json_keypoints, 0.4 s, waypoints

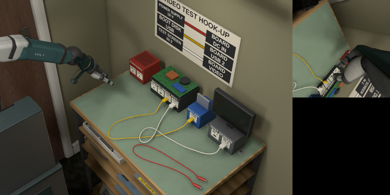R 0 -496 178, -63 -49 -60, 78 -41 -48, 12, tips 15 28 125, 16 66 125, 6 44 74. Base. Camera -1121 252 1382, 55 -46 -70, -65 -76 0
{"arm": {"points": [75.2, -437.0, 250.1, -12.9, -489.3, 185.7, 12.0, -502.5, 170.3], "thumb": [15.4, 27.6, 124.5], "index": [15.7, 65.8, 125.4], "middle": [6.1, 43.6, 74.3]}, "base": [0.0, 0.0, 0.000]}

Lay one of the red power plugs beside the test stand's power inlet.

{"arm": {"points": [74.3, -437.1, 250.2, -13.8, -489.4, 185.7, 11.1, -502.6, 170.3], "thumb": [15.6, 28.2, 124.1], "index": [15.6, 65.5, 125.4], "middle": [6.0, 43.7, 74.5]}, "base": [-107.4, 0.1, -0.002]}
